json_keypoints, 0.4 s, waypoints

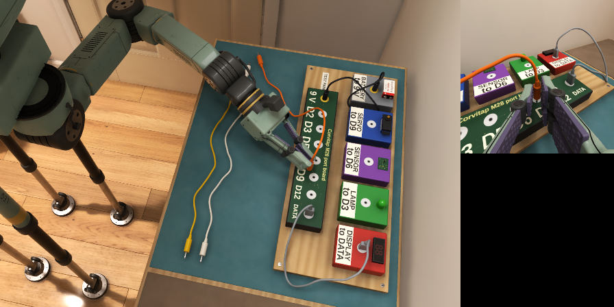R 761 47 941, 80 -47 -37, -50 -87 0, 11. Base. Camera 712 -429 1786, -11 47 -88, 98 21 -1
{"arm": {"points": [664.3, 102.7, 985.7, 768.4, 60.0, 941.2, 753.1, 33.5, 941.3]}, "base": [0.0, 0.0, 0.000]}

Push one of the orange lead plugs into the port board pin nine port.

{"arm": {"points": [679.0, 94.5, 982.0, 780.3, 47.3, 937.2, 770.3, 30.0, 937.3]}, "base": [-0.1, 0.0, 0.000]}
